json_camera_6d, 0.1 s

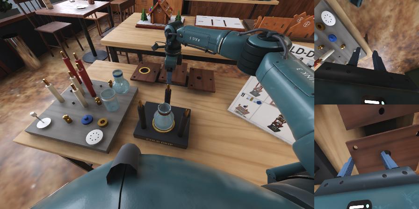R 67 -142 642, 0 66 75, 22 -74 64, 74. L -410 50 287, 0 65 76, -86 38 -33, 36. Base. Head -11 49. Camera 1174, 0 -65 -76
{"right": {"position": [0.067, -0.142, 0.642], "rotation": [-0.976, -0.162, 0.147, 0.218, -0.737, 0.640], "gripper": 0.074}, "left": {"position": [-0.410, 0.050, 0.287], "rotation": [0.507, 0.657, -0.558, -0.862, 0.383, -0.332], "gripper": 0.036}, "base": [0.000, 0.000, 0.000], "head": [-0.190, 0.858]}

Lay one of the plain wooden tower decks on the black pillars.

{"right": {"position": [0.077, -0.153, 0.593], "rotation": [-0.994, -0.071, 0.080, 0.106, -0.752, 0.651], "gripper": 0.066}, "left": {"position": [-0.410, 0.050, 0.286], "rotation": [0.507, 0.657, -0.557, -0.862, 0.383, -0.332], "gripper": 0.036}, "base": [0.000, 0.000, 0.000], "head": [-0.190, 0.858]}
